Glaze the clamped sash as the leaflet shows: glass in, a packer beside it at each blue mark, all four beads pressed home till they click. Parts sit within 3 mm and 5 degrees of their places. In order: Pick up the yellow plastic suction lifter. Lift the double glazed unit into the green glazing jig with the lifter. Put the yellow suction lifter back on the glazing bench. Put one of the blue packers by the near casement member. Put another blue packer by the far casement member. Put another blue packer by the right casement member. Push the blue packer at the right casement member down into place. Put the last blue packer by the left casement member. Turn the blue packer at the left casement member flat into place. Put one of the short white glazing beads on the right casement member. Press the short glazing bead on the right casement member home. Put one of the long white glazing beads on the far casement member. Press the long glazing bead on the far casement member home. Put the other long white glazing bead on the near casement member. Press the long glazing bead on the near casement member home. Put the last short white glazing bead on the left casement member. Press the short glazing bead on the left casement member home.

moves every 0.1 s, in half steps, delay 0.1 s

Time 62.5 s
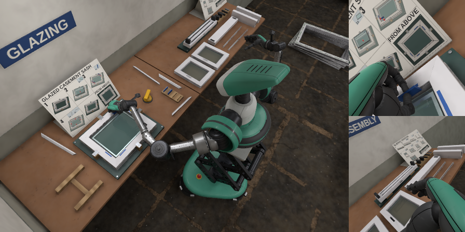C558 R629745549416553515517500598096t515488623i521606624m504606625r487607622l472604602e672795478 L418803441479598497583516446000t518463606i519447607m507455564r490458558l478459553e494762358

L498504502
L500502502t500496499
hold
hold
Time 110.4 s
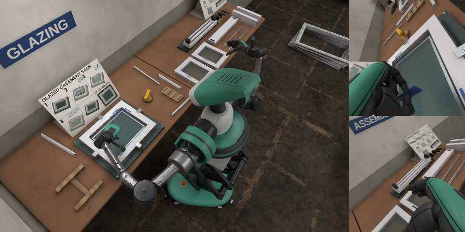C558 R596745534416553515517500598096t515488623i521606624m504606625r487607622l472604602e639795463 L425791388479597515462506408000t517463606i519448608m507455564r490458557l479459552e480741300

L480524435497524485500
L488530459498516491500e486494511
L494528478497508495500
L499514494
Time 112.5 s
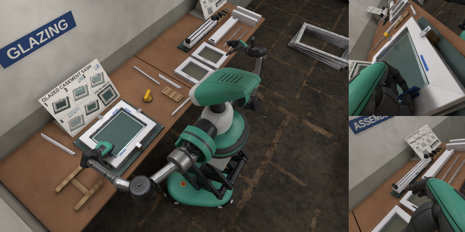C558 R596745534416553515517500598096t515488623i521606624m504606625r487607622l472604602e639795463 L419805371495598517452513413000t517463606i519447608m507455564r490458557l479459552e476741304

Lt500498499i500502499
Lt500501500i500501500
Li500499500
Lt500502500i500498500
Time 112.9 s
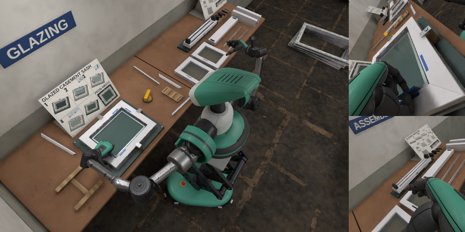C558 R596745534416553515517500598096t515488623i521606624m504606625r487607622l472604602e639795463 L419805371494598517452512413000t517464606i519447608m507455564r490458557l479459552e476741304

Lt500502500i500497500
Lt500503500i499497500
Lt500504500i499494500m500501504r500500502l500501502
Lt500502500m500500506r500500504l500501504
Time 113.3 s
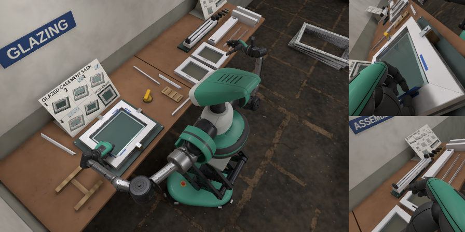C558 R596745533416553515517500598096t515488623i521606624m504606625r487607622l472604602e639795463 L419805371494598517452512413003t517467606i518442608m507456565r490458558l478459552e476741304

Lm500500503r500501503l500501503
Lm500502504r500500502
Lm500501504r500502504l500500502
Li500500499m500501504
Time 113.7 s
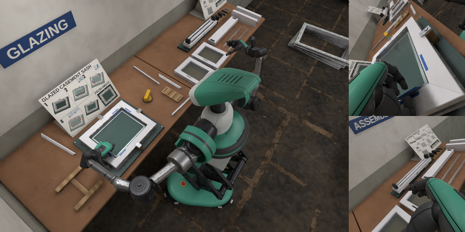C558 R596745533416553515517500598096t515488623i521606624m504606625r487607622l472604602e639795463 L419805371494598517452512413005t517468606i518439608m507457570r490458561l478460556e476741304

L502492500r500502503
L504480503m500499502r500500502l501500502
L513474517
L529476540
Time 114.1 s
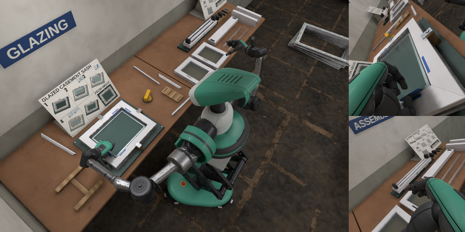C558 R596745533416553515517500598096t515488623i521606624m504606625r487607622l472604602e639795463 L419803371494598517452512413005t517468606i518439608m507457574r490460565l478460558e476741303

L539478559l500501501
L544478566
L535484552
L517492526
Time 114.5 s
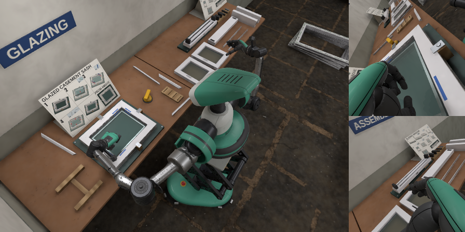C558 R596745534416553515517500598096t515488623i521606624m504606625r487607622l472604602e639795463 L428798383494598517452512413005t517468606i518439608m507456574r490460566l478461559e477741303

L505498505
hold
hold
L489502486491500506500t500506500i499494500
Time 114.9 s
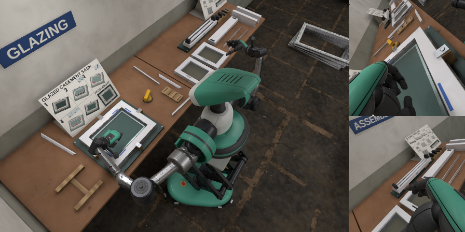C558 R596745533416553515517500598096t515488623i521606624m504606625r487607622l472604602e639795463 L429798385495598517452513413005t517468606i518439608m507456574r490460566l478461559e477741303

L475502473484502511500t500511501i499488500
L470502468479504512500t498514502i498484500
L470502468479504512500t498512502i498488501
L470502466479502512500t499507501
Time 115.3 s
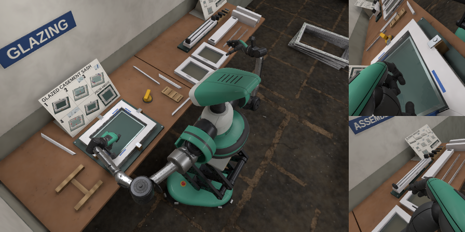C558 R596745533416553515517500598096t515488623i521606624m504606625r487607622l472604602e639795463 L424798379488599506450499414025t516480608i516425608m507456574r490460566l478461559e476740304

L470502466479502514500
L472504468479502514500e493488505
L472504468479502512500
L470502468479502512500
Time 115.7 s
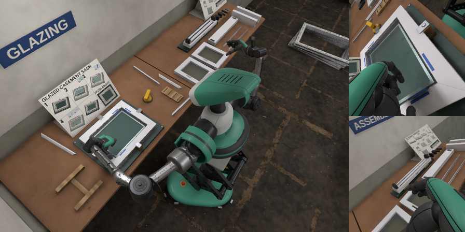C558 R596745533416553515517500598096t515488623i521606624m504606625r487607622l472604602e639795463 L417799372478597492449482416032t516485608i516421609m507456574r490460566l478461559e475739305

L474506468481502513500
L483510480488502508500
L495516493
L502518500
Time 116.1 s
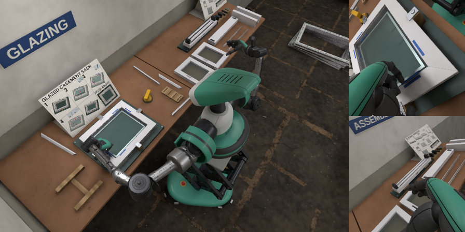C558 R596745533416553515517500598096t515488623i521606624m504606625r487607622l472604602e639795463 L412801366472594482450470419031t516485608i516421608m507456574r490460566l478461559e474738306

L502518502
L502514502
L500514500
L500514500
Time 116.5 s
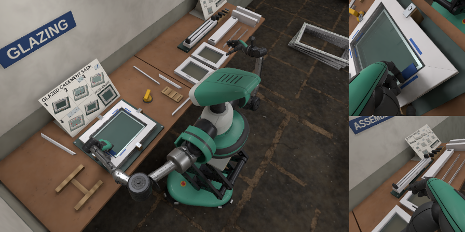C558 R596745534416553515517500598096t515488623i521606624m504606625r487607622l472604602e639795463 L413804367472594482450470419032t516485608i516421609m507456574r490460566l478461559e474738306

L500514500
L500512500i500499501
hold
L500500498i499497502
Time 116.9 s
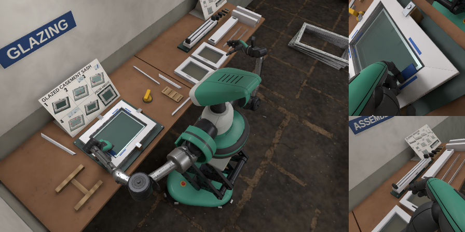C558 R597745534416553515517500598096t515488623i521606624m504606625r487607622l472604602e639795463 L413805367472594483450470419030t516485608i516423607m507456574r490460566l478461559e474739306

L506488501496500501500i499496503
L529472518491500506500i499496502
L554456537486498511500
L566454558479496514500i500501499
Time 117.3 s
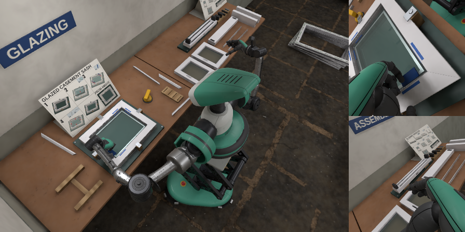C558 R596745533416553515517500598096t515488623i521606624m504606625r487607622l472604602e639795463 L416802369469593479451466420032t516485608i515419610m507456574r490460566l478461559e475739305

L558460568477496516500
L534478547484498511500
L511492518
hold
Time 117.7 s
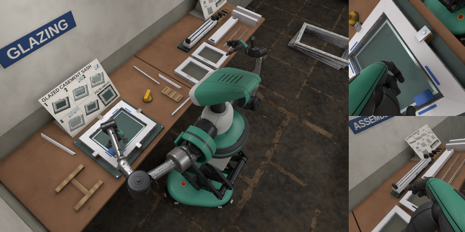C558 R596745534416553515517500598096t515488623i521606624m504606625r487607622l472604602e639795463 L426795380462586467456451424032t516485608i515420609m507456574r490460566l478461559e473736308

hold
L491514486509500494500
L481528472516502489500
L478536465519502485500
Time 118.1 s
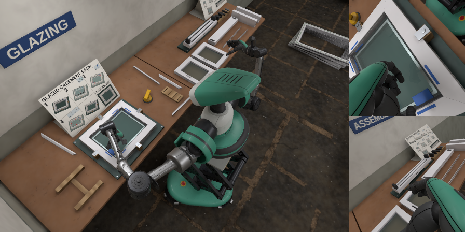C558 R596745534416553515517500598096t515488623i521606624m504606625r487607622l472604602e639795463 L425797378464589470455456423032t516485608i515420609m507456574r490460566l478461559e473737307

L478532467519502485500
L485528475514502491500
L491522484509502496500
L495518493
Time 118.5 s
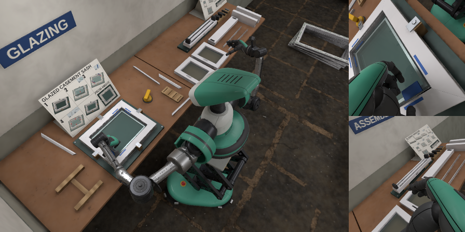C558 R596745533416553515517500598096t515488623i521606624m504606625r487607622l472604602e639795463 L421804372472594481450469419032t516485608i515420609m507456574r490460566l478461559e476739304

L497514495
L498510498
hold
hold
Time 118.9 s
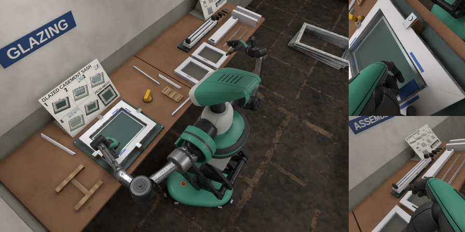C558 R596745534416553515517500598096t515488623i521606624m504606625r487607622l472604602e639795463 L421806371472594482450470419032t516485608i516421609m507456574r490460566l478461559e476740304

L497500495
L495500493
L494500491
L495500493
L495500493
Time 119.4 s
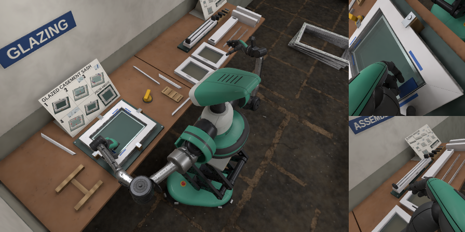C558 R596745534416553515517500598096t515488623i521606624m504606625r487607622l472604602e639795463 L420806370472594482450470419032t516485608i516421609m507456574r490460566l478461559e476740304

L495500493
hold
L498498498i500500501
L500496500
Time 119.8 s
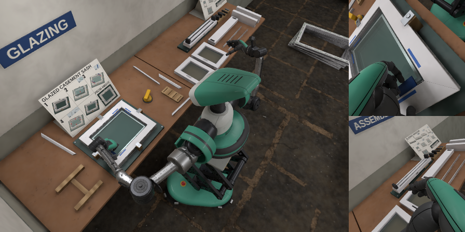C558 R596745534416553515517500598096t515488623i521606624m504606625r487607622l472604602e639795463 L419806369472594482450470419032t516485608i516421609m507456574r490460566l478461559e476740304

L498492500
L498490498
L497488495i500500499
L497490493
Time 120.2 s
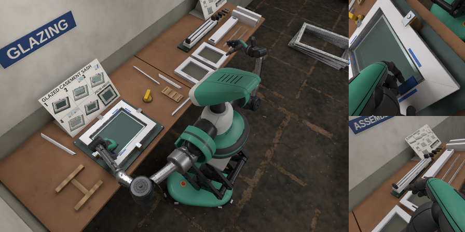C558 R596745534416553515517500598096t515488623i521606624m504606625r487607622l472604602e639795463 L419805369472594482450470419032t516485608i515421610m507456574r490460566l478461559e476740303

L497492493
L497494495
hold
hold
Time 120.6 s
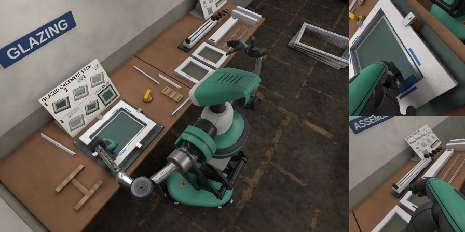C558 R596745533416553515517500598096t515488623i521606624m504606625r487607622l472604602e639795463 L418803367472594482450470419032t516485608i516421609m507456574r490460566l478461559e477740303

hold
hold
L507504507
L509508514
L509510514
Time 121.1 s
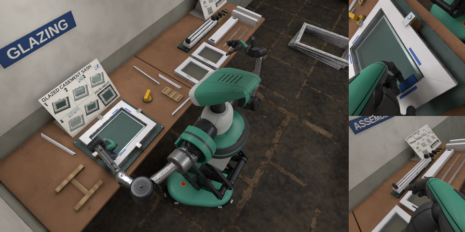C558 R596745533416553515517500598096t515488623i521606624m504606625r487607622l472604602e639795463 L418803368472594482450470419032t516485608i516421609m507456574r490460566l478461559e477740303

L506510509
L503510505e496494501
L500508500
L497502495
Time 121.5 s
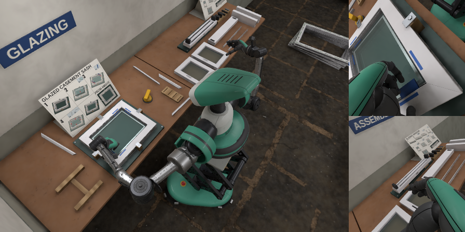C558 R596745534416553515517500598096t515488623i521606624m504606625r487607622l472604602e639795463 L420806370472594482450470419032t516485608i516421609m507456574r490460566l478461559e476740304

L495502493
L495500493
L497500493
hold
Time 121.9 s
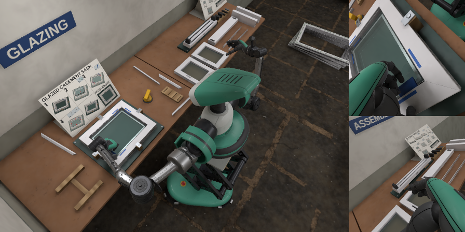C558 R596745533416553515517500598096t515488623i521606624m504606625r487607622l472604602e639795463 L419806369472594482450470419032t516485608i516421609m507456574r490460566l478461559e476739304

hold
hold
L498500498
L496500497
L497500495i500501501
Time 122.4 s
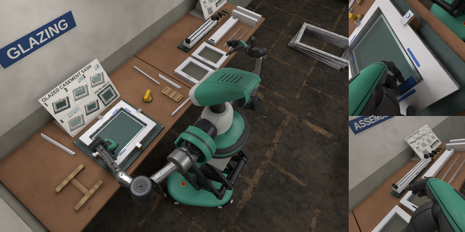C558 R596745534416553515517500598096t515488623i521606624m504606625r487607622l472604602e639795463 L419806369472594482450470419032t516485608i515419609m507456574r490460566l478461559e476739304

hold
L496498497
L496496497i500503500
L497492495i500504500
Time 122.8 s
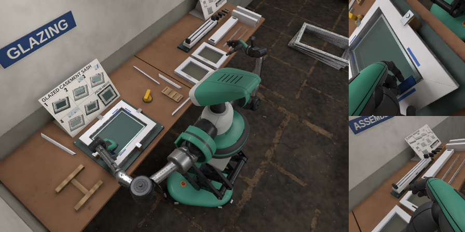C558 R597745534416553515517500598096t515488623i521606624m504606625r487607622l472604602e639795463 L419806368472594482450470419033t516485608i515418610m507456574r490460566l478461559e476739304

L497492493
L497494495i501506499
L497498495
Li501507498
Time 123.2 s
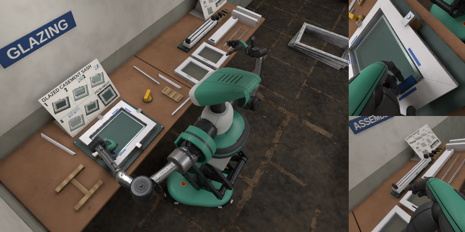C558 R597745534416553515517500598096t515488623i521606624m504606625r487607622l472604602e639795463 L418804368472594482450470419033t516485608i515417610m507456574r490460566l478461559e476739303

Li501508498
hold
Li501508498
Li501509498
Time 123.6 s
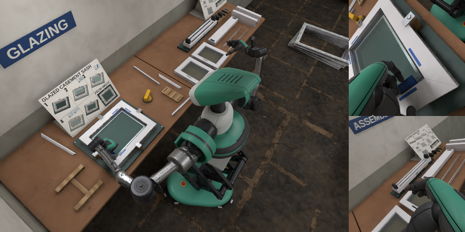C558 R597745534416553515517500598096t515488623i521606624m504606625r487607622l472604602e639795463 L418804368472594482450470419033t516485608i515418609m507456574r490460566l478461559e477739303

hold
Li501509499
hold
hold
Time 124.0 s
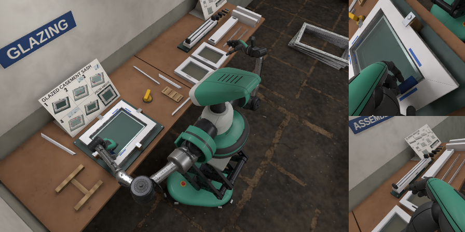C558 R597745534416553515517500598096t515488623i521606624m504606625r487607622l472604602e639795463 L419804368472594483450470419032t516485608i516420608m507456574r490460566l478461559e477739303

L495502493i501508500
L494500491
L492498488
L492498486
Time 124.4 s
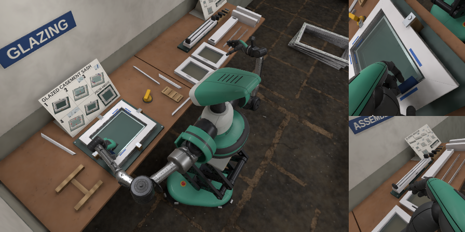C558 R597745534416553515517500598096t515488623i521606624m504606625r487607622l472604602e639795463 L418803368472594482450470419030t515485608i516424608m507456574r490460566l478461559e477739303

L494498491i500501500
L495494495i499495501
L495494495i499494501
L495496493
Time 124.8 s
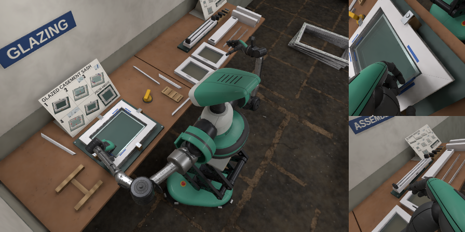C558 R596745533416553515517500598096t515488623i521606624m504606625r487607622l472604602e639795463 L417803366472594482450470419030t515485608i516424609m507456574r490460566l478461559e477739303

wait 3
L500500500
hold
L498500500
L496498497
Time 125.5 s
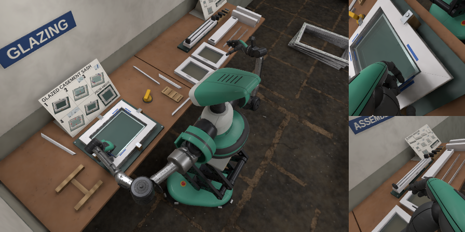C558 R596745534416553515517500598096t515488623i521606624m504606625r487607622l472604602e639795463 L416803365472594482450470419032t516485608i516421609m507456574r490460566l478461559e477739303

hold
L497500495
hold
L498502498
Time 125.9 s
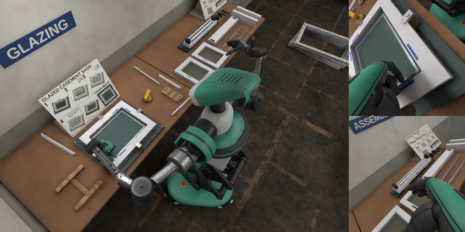C558 R596745534416553515517500598096t515488623i521606624m504606625r487607622l472604602e639795463 L416802365472594482450470419032t516485608i515420609m507456574r490460566l478461559e477739303

L500506502
L503508505i500502499
L505510505i500502499
L505510507
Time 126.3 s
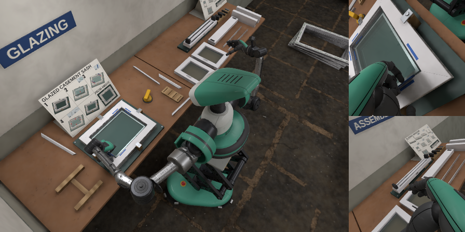C558 R596745534416553515517500598096t515488623i521606624m504606625r487607622l472604602e639795463 L416803365472594482450470419032t516485608i515420609m507456574r490460566l478461559e477739303

L507508507500500498500
L506506509i500500501
L506504509
L505504507
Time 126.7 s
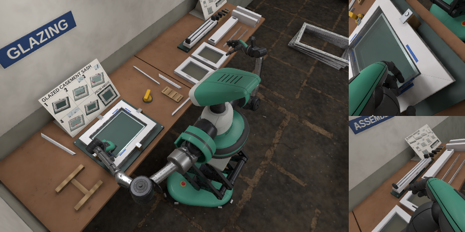C558 R596745533416553515517500598096t515488623i521606624m504606625r487607622l472604602e639795463 L417805367472594482450470419032t516485608i516421609m507456574r490460566l478461559e476739304

L505498505
L505492507
L506488509
L508488512
